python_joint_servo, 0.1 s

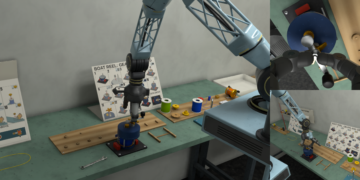R joints -35 46 -25 116 43 27 14, 615 150 138, 0 1 -100, 81 -59 -1, 4, tips 0 -14 158, 30 116 164, 0 13 160, -30 115 165. Torso joints 724. Base. Camera -475 1153 926, 68 -62 -40, -65 -75 7
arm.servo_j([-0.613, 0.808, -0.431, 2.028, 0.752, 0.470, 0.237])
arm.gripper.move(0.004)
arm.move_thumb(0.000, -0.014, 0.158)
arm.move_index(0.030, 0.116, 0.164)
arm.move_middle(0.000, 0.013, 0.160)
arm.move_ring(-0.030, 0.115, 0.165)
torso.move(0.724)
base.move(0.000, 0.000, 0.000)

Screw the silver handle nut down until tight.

arm.servo_j([-0.698, 0.841, -0.535, 2.029, 0.878, 0.518, 0.546])
arm.gripper.move(0.000)
arm.move_thumb(0.000, -0.007, 0.153)
arm.move_index(0.030, 0.110, 0.167)
arm.move_middle(0.000, 0.002, 0.153)
arm.move_ring(-0.030, 0.110, 0.169)
